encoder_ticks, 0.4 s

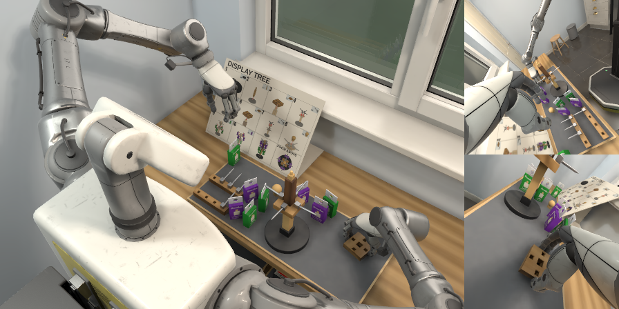R joints 43 42 -61 83 85 -46 -44, 631 -171 28, 1 -1 -100, 22 98 0, 62, tips 12 12 134, 26 90 135, 7 90 135, -11 44 71. L joints 100 78 -124 94 -23 52 84, 569 297 353, 0 0 -100, 0 100 0, 40, tips 14 -23 134, 25 -79 135, 7 -78 135, -11 -44 72. Torso joints 863. Base. Camera -141 -380 1192, 51 47 -72, 63 -77 -5
2537,2529,1351,2994,3017,1524,1546,62,12,12,134,26,90,135,7,90,135,-11,44,71,3190,2939,636,3116,1782,2634,3003,40,14,-23,134,25,-79,135,7,-78,135,-11,-44,72,863,0,0,2048

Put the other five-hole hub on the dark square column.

2543,2542,1353,3023,3009,1516,1572,46,13,36,131,24,78,134,7,78,133,-11,44,65,3190,2940,636,3116,1782,2634,3003,40,14,-23,134,25,-78,135,7,-78,135,-11,-43,71,863,0,0,2048
